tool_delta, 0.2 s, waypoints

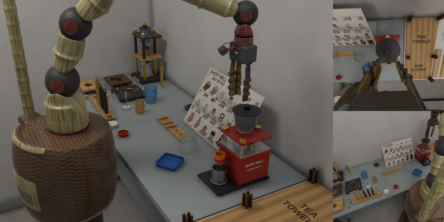R 251 543 1282, 0 100 0, 45 0 -89, 48. Camera 907, -1 43 90, 100 2 0

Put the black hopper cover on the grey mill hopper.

R458499498500500500536
